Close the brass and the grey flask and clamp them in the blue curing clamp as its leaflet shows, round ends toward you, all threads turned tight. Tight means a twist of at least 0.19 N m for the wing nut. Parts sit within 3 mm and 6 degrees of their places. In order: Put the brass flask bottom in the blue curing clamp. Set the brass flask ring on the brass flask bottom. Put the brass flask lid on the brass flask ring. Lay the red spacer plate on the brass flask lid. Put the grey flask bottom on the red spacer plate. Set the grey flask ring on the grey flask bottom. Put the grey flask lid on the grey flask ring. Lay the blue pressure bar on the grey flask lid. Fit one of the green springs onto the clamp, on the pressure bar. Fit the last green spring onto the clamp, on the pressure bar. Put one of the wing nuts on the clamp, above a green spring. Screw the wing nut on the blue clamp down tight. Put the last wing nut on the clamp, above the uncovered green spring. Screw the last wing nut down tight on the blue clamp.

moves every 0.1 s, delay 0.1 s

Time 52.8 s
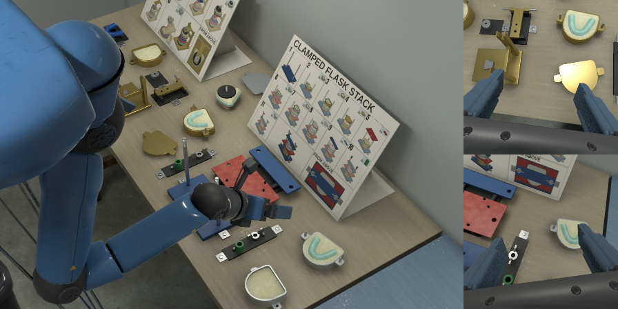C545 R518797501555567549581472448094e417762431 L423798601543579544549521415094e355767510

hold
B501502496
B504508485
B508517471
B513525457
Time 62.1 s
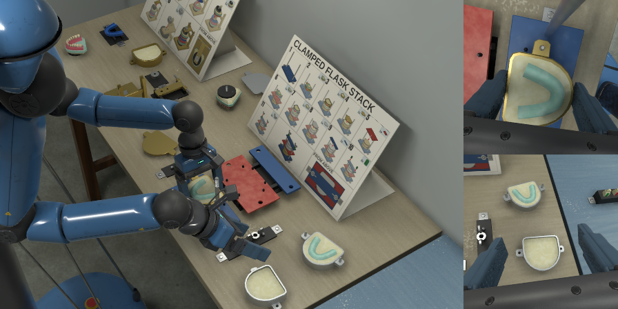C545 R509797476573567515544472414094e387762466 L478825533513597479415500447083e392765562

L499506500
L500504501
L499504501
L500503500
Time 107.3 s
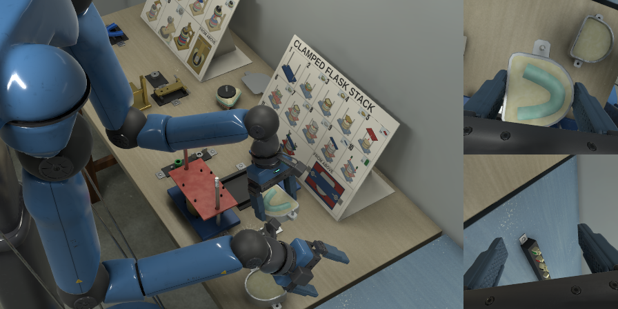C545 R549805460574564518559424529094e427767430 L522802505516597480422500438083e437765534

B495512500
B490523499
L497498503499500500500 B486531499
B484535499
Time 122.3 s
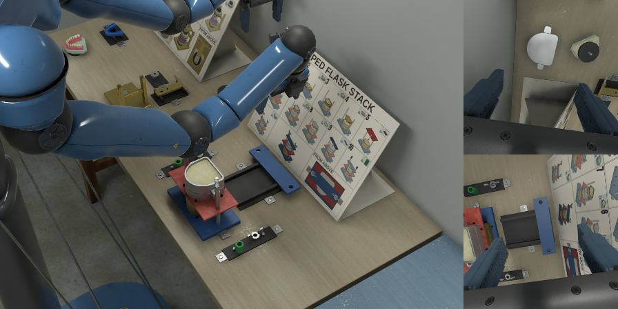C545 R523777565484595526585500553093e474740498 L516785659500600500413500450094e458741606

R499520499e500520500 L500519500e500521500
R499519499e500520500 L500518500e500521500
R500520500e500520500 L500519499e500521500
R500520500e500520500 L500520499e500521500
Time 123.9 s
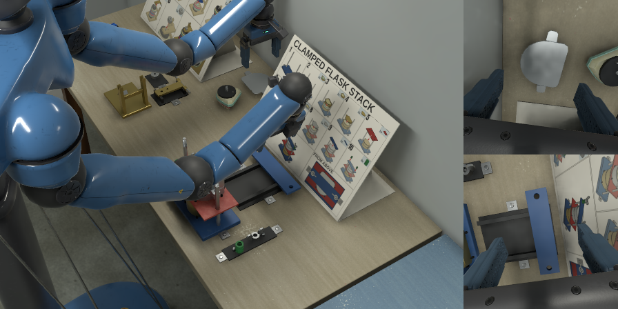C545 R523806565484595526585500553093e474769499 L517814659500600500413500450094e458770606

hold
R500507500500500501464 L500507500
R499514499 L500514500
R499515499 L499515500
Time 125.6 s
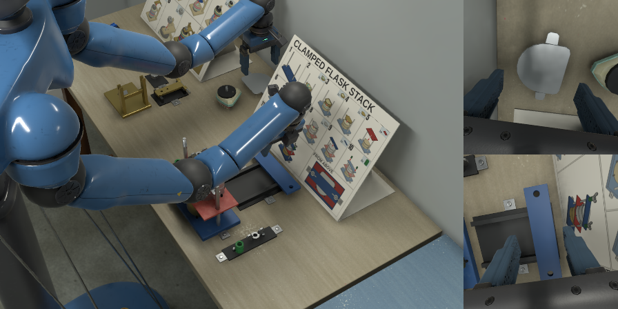C545 R523813565483595526585501553057e474770498 L516820659500600500413500450094e458771605

hold
R500508500 L499515500
R499517500 L499530500
R499526500 L499530500
R500530501 L500522500
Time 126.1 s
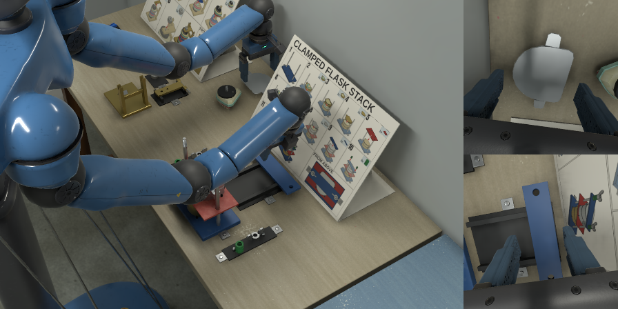C545 R523820565483595526585501553057e473771497 L516830659500600500413500450094e457772605

R500528500 L500516500
R500521500501501499500 L500511499
R499516499 L500505499
R499512499500500500500
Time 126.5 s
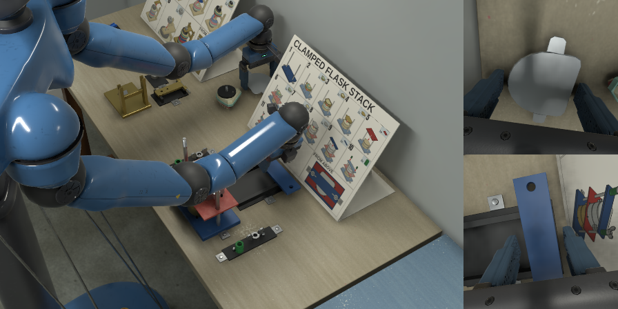C545 R523830565484595527585500552057e472772497 L516835659500600500413500450094e457772605

R500506500 L500500500
hold
hold
hold
R499500499500500500475 L500499500500500499479
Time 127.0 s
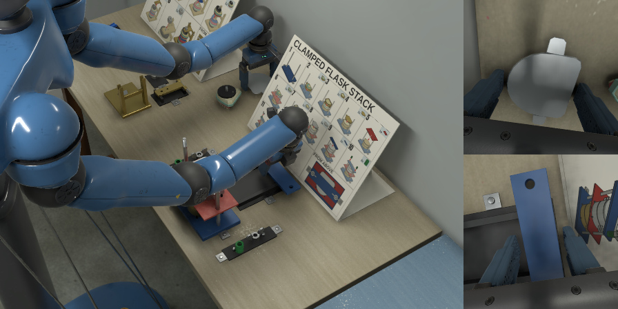C545 R523831565484595526585500552057e472772497 L516836659500600500413500450094e457772605

hold
hold
hold
R500499500
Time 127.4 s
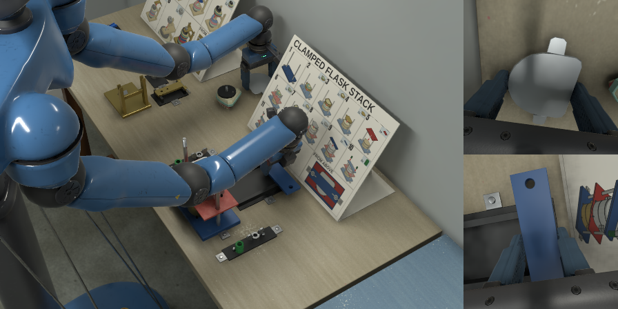C545 R523832565484595527585500552044e472772497 L516835659501600500413501450083e457773605

hold
R500497500 L500498500
R500487500 L500489500
R502474499 L500479500
R507462492501502500500 L499470499
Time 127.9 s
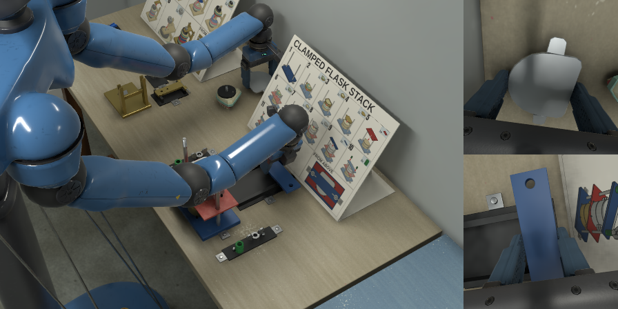C545 R523827565483595526585500552044e472772497 L516831659501600500413501450083e457773604

R513457481501504500500 L498464499
R522466465500506500500 L499464499
R530479454500507500500 L500469499
R534487449500508500500 L500476499
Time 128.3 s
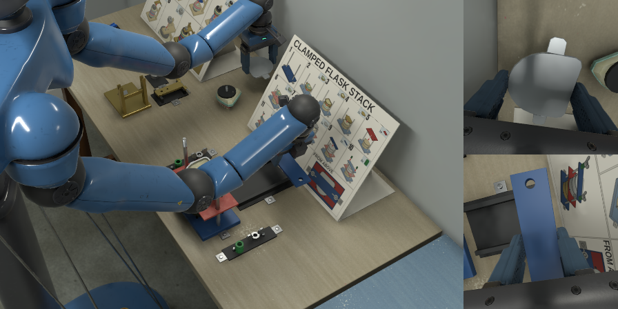C545 R532813551486595528589500545044e476773490 L516816659501600500413501450083e457772605

R534489448500508500500 L500482499
R531490451500508500500 L499489500
R527490457500507500500
R523491463500506500500
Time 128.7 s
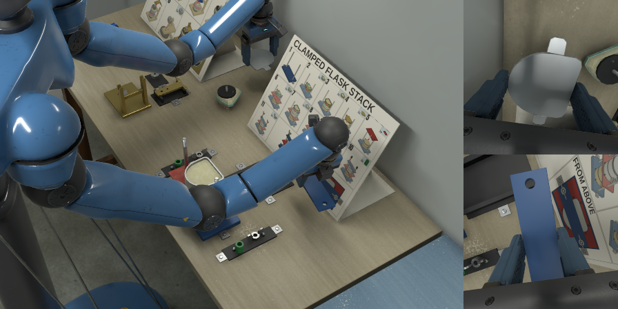C545 R546809530489595530594500534044e482773480 L516812659500600500413500450083e458770606

R519493468499505500500
R515494475499504500500
R511494482500503499500
R506496489
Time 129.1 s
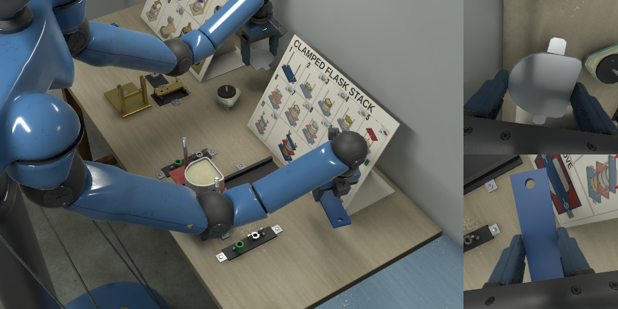C545 R554807519491595530596500528044e486772475 L516812659501600500413500450083e458770606

hold
hold
hold
hold
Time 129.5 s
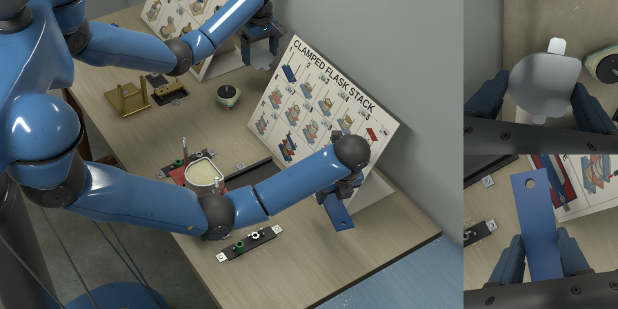C545 R554807518491595530596500528044e486772474 L516812659501600500413500450083e458770606

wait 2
R498497499
hold
R499498500
hold
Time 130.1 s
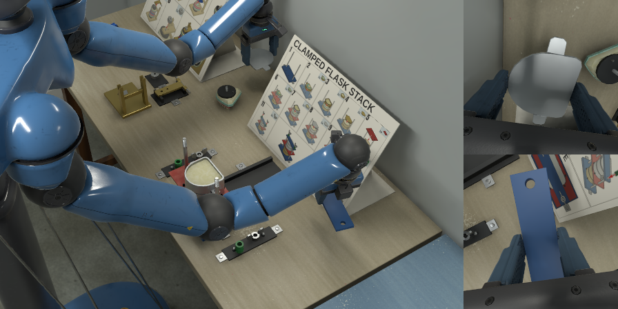C545 R554807518491595530596500528044e486772474 L516812659501600500413500450083e458770606

hold
R499495499 L499496500
R499489499e501492500 L499491500e501492500
R500483500e501484500 L499484500e501484500
R500479500e501479500 L499479499e501479500
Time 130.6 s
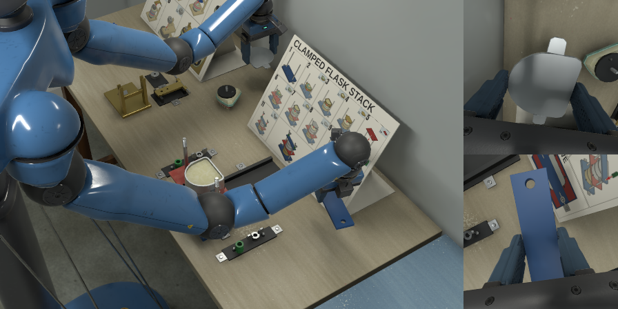C545 R554803518491595530596500528044e486768474 L516808659500600500413500450083e458767606

R498476499e501478500 L499476499e501478500
R499471499e501477500 L499472499e501477501
R499472500e502477500 L499473500e501477501
R499476500e501478500 L499477500e501478500
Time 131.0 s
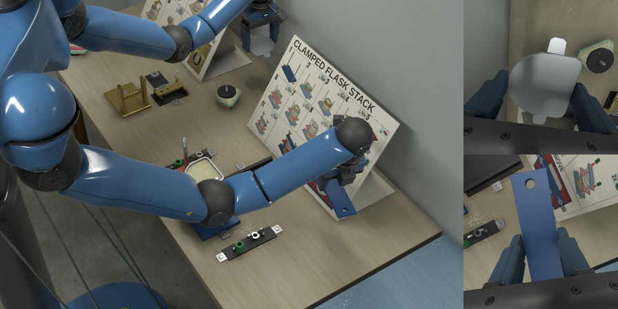C545 R554792518492595530596500528044e486759474 L516797659501600500413501450083e458757606

R499476500e501478500 L499478500e501478500
R499476499e501478500 L499478500e501478500
R499477499e501478500 L499478500e501478500
R499477499e501478500 L499478499e501478500
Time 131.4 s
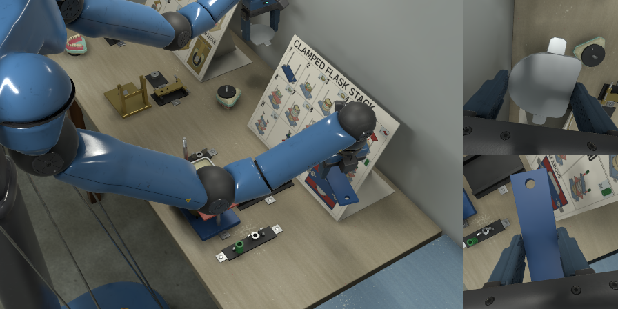C545 R554783518491595530596500528044e486749474 L516788659500600500413500450083e458748606

R499477499e501478500 L499478499e501478500
R499476500e501478500 L499477500e501478500
R500477500e501478500 L499478500e501478500
R500477500e501478500 L499478500e501478500
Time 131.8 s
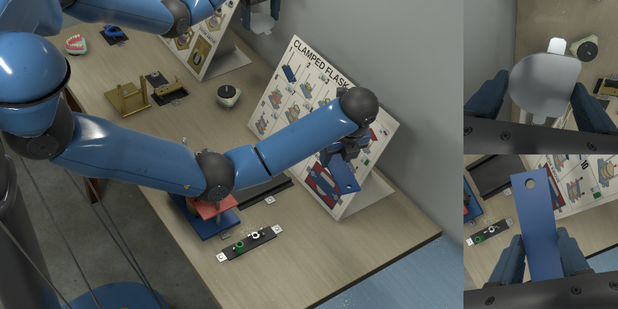C545 R554773518491595530596500528044e486739474 L516778659500600500413500450083e458738606

R499476499e501478500 L499477499e501478500
R499476499e501478500 L499476499e501478500
R499477499e500478500 L499477499e501478500
R499480499e500479500 L499481500e500479500
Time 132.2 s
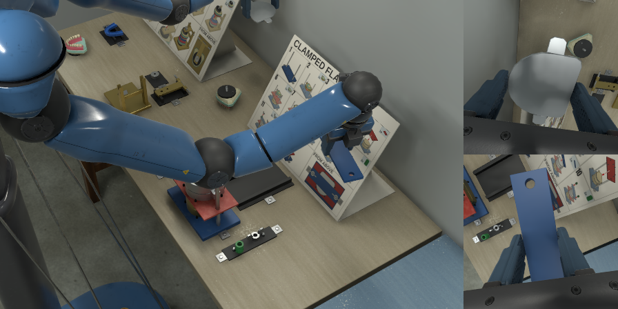C545 R554763518491595530596500528044e486730474 L516768659500600500413500450083e458728606

R499484500e499482500 L499486500e500481500
R499490500e499489500 L499491500e500489500
hold
hold
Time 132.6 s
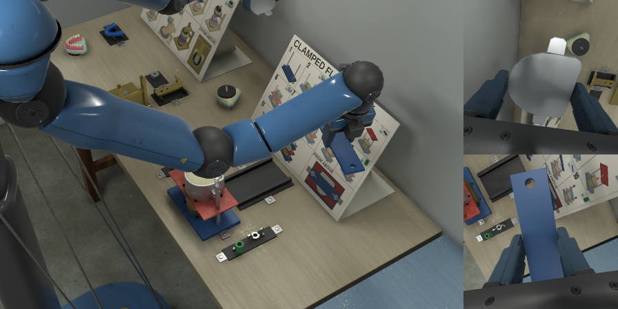C545 R554760518491595530596500528044e486725474 L516765659501600500413500450083e458723606

hold
hold
hold
B498501503
B489503515
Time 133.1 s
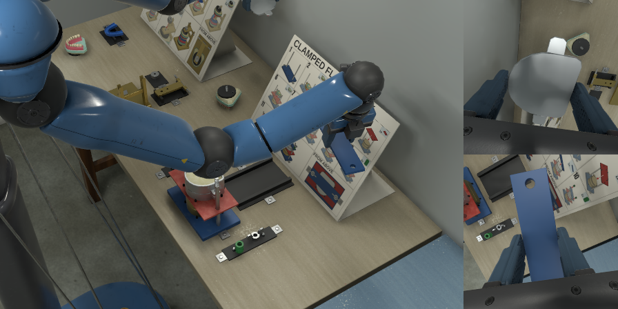C545 R554760518491595530596500528044e486725474 L516765659500600500413500450083e457723606

B475506532
B462508548
B455509557
B453509559
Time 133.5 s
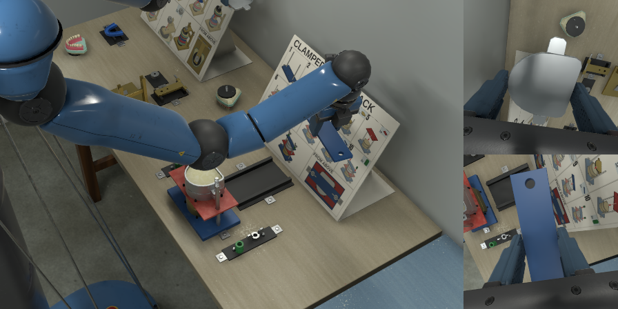C545 R541761536487595529592501538044e474725488 L488765672499600500419500441083e428723615

B458509553
B469507540
L508499495 B485503522
hold
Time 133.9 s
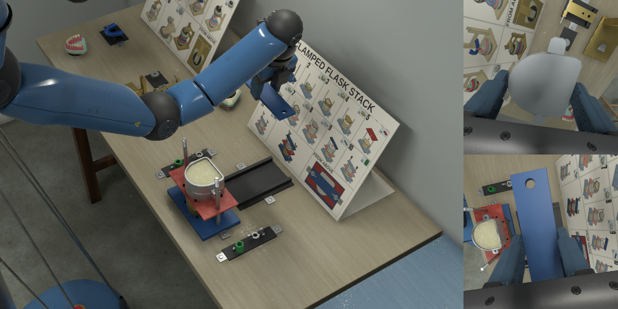C545 R511758559485595527586499551044e460725499 L439764686502600500429501430083e398723619

hold
hold
hold
hold
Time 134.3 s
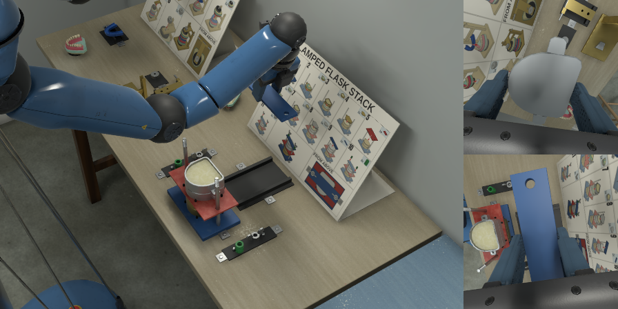C545 R518761558483595527586501551044e461725499 L445765684500600500429500430083e401723619

hold
hold
hold
hold
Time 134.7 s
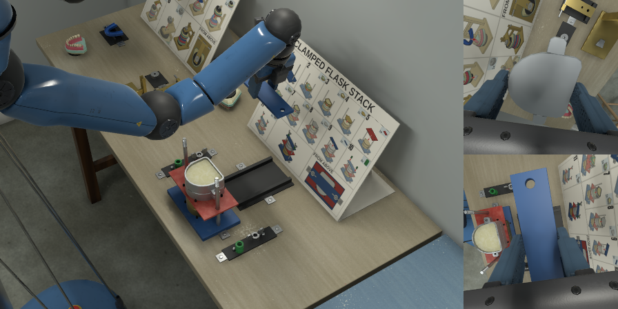C545 R513759559485595527586499552044e460725499 L440764685501600500429501429083e399723619

hold
R500504490500501500500 L504500489501506499500 B500500500
R496508479500502499500 L506500477502513498500
R497515467500503499500 L510502465503519498500
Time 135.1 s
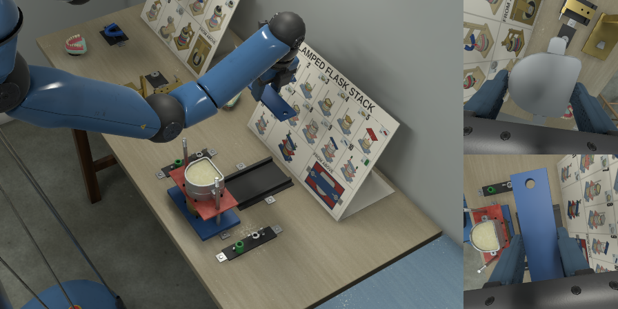C545 R516762556484595527586500551044e459728496 L444765682501600501424502434083e399727615

R501521459500503500500 L517502455504524497500
R504526456500503500500 L523504446505528497500
R505527458500504500500 L525505442506531498500
R504524463500503500500 L522506441506533498500
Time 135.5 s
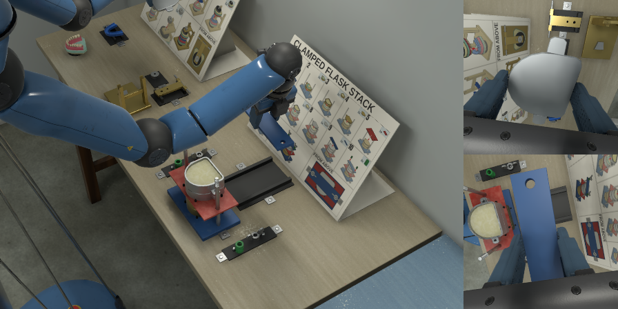C545 R515772539486595528589499546044e454737485 L452767661507600507406509468083e398739599

R501519470500503500500 L518507441505534498500
R498513477 L514507440505534499500
R498509483500501500500 L512506439505535500500
R499504490500501500500 L512506438504537500500
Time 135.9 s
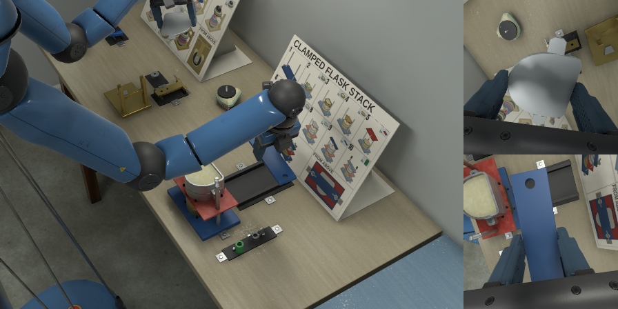C545 R517781526487595529590499543044e451741479 L460770635514599511403511521083e394748583

L512507438504539501500
L512508438504540502500
L512508438504541502500
L511508438504543502500
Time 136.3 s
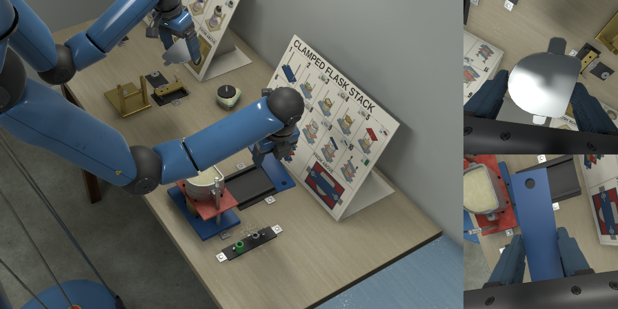C545 R517782525487595529591499542044e451741479 L465773607517598508432506573083e390752571

L511508438504544503500
L512508438504544504500
L512509438504544504500
L513509438503544504500
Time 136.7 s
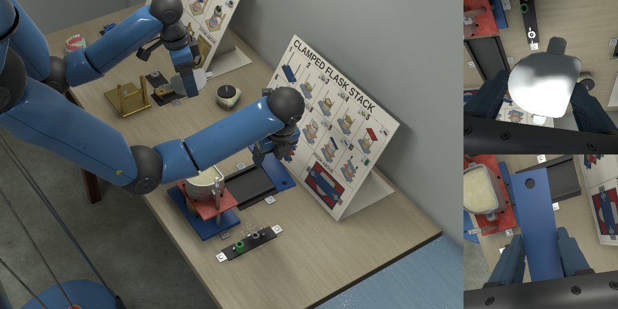C545 R516782525487595529591500542044e451741479 L471777579516599503493498600083e390753563

L513508439503544504500
L511508439503543505500
L509509440502541505500
L506514446502537506500
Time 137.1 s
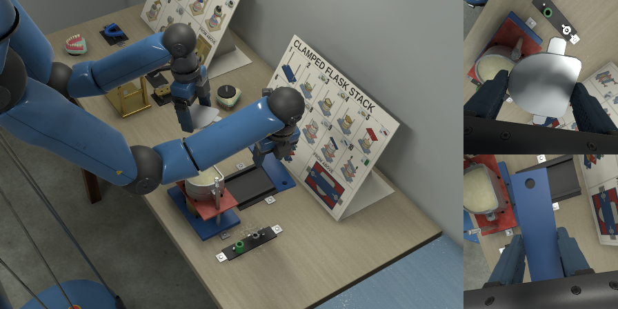C545 R517782525487595529591500542044e451741479 L476782552509600500557495582083e396751556

L503521456502530506500
L501527471501519505500
R499498500 L500530486500510503500
L499528496
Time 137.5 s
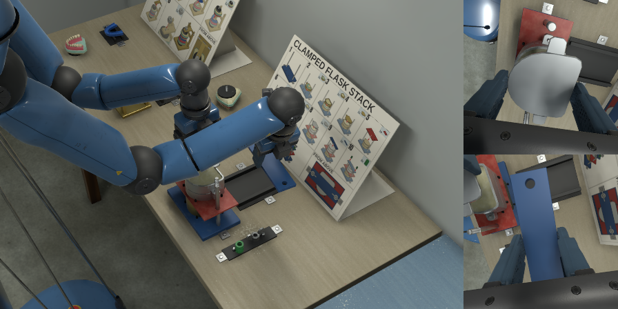C545 R517782525487595529591500542044e451741479 L477792535500600500584499554083e400749551

L499521500
L499511501
L499503500500500500500
hold
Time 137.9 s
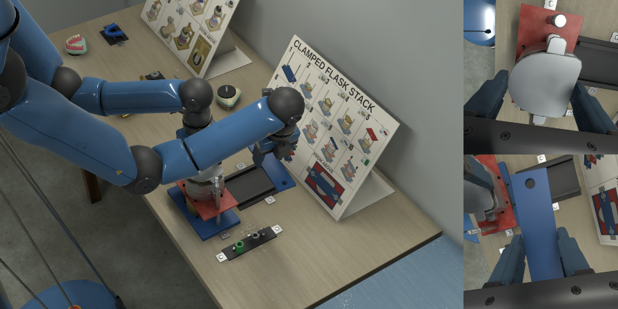C545 R516782525487595529591500542044e451741479 L477800535500600500585500553083e399749551

L500498500
hold
hold
hold
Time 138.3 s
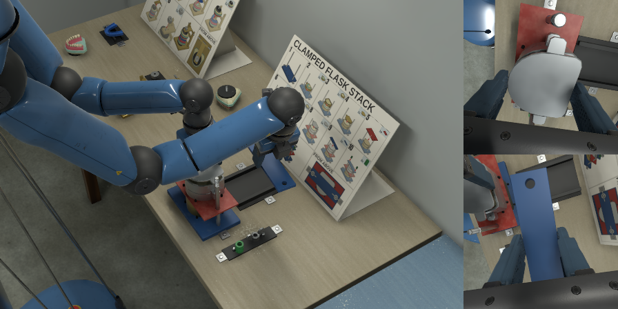C545 R516782525487595529591500542044e451741479 L477800535500600500585500553083e399749551

R499498501 L499498501
hold
L499499500
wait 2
L499502499
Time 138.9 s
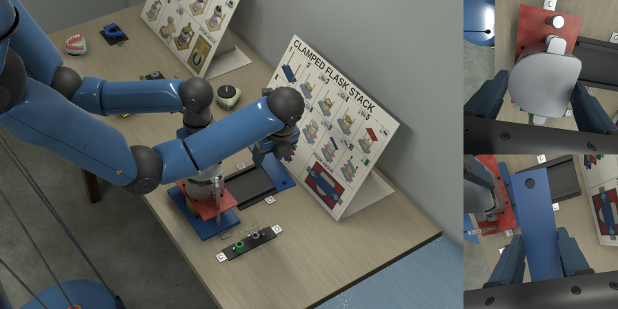C545 R516782525487595529591500542044e451741479 L477800535500600500585500553083e399749551

L499505498
L499506499
L499504500
L499503500
